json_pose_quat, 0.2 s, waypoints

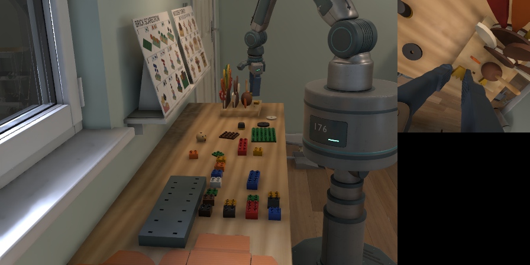R -36 -506 115, -8 -12 -99, -56 -81 14, 25. Base. Camera 1433 775 569, -63 -71 -31, -74 67 -4
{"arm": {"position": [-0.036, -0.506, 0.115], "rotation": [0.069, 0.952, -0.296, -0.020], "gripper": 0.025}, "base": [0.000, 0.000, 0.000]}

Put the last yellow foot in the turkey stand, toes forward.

{"arm": {"position": [-0.074, -0.528, 0.098], "rotation": [0.072, 0.945, -0.319, -0.026], "gripper": 0.021}}
